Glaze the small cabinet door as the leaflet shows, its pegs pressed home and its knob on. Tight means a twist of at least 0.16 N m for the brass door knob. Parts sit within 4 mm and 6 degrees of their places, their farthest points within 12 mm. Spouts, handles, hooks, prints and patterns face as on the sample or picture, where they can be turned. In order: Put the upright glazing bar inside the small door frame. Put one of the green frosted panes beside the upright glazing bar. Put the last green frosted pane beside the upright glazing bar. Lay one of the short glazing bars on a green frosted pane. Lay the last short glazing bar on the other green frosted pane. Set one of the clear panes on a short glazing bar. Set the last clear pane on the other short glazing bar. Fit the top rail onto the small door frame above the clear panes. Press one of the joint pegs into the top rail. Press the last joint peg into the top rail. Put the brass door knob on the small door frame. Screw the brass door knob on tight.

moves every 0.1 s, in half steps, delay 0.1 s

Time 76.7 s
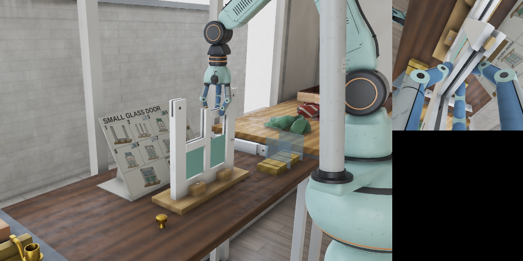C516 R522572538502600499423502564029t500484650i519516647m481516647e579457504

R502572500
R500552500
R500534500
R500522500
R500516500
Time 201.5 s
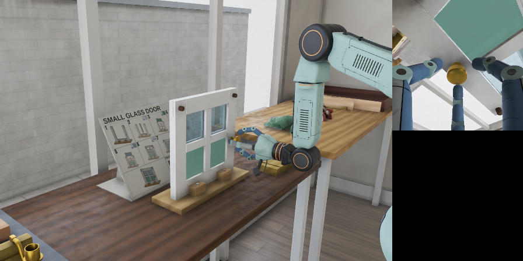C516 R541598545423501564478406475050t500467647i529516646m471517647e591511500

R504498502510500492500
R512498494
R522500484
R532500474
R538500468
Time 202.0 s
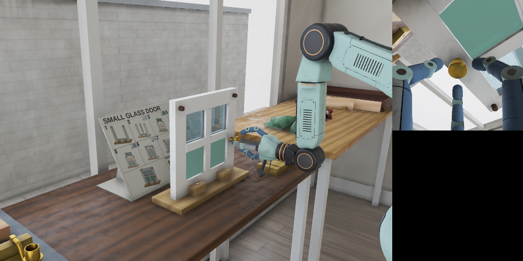C516 R545598543423501564475408471050t500467647i529516646m471517647e592510501

R548500460
R554500454
R546500460
R534500472
R518500486
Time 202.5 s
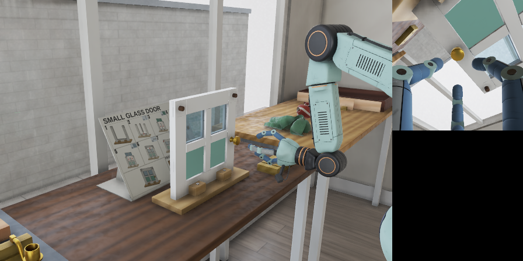C516 R557598532423501564475408471050t500467647i528516646m471517647e596511503

hold
R500500500
hold
hold
hold
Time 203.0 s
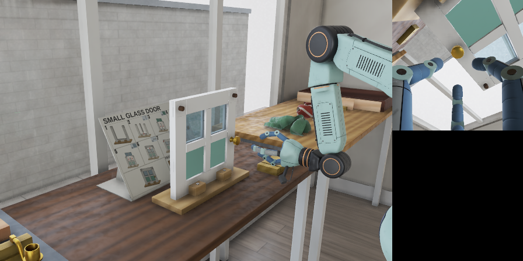C516 R559598531423501564475408471050t500467647i528516646m471517647e597512504

hold
hold
hold
hold
hold
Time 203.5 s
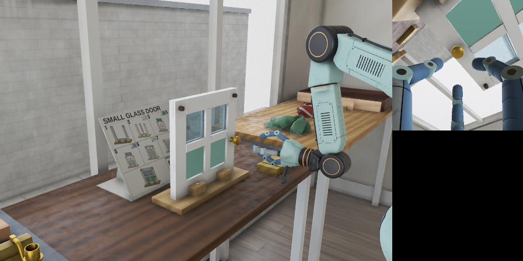C516 R559598531423501564475408471050t500467647i528516646m471517647e597512504

done
